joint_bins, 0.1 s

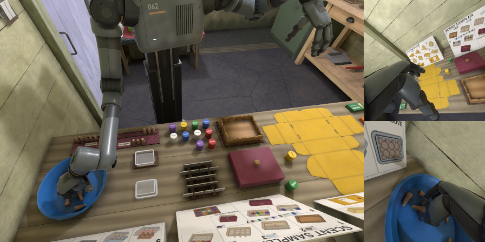R joints 5 13 12 79 -25 -79 83, 464 -523 842, 1 0 -100, -1 -100 0, 8, tips 16 29 123, 25 64 125, 6 44 75, -13 41 66. L joints -25 60 57 126 -106 92 -167, 371 420 1226, 1 0 -100, -98 -17 -1, 96, tips 17 13 122, 29 -106 123, 6 -107 125, -18 -107 121. Torso joints 786. Base. Camera 796 -207 1551, -59 21 -78, 35 94 -1

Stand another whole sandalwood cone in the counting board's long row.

128 128 130 130 130 126 126 23 128 128 128 128 128 128 128 128 128 128 128 128 128 128 128 128 128 128 128 255 128 128 128 128 128 128 128 128 128 128 128 128 128 128 128 128
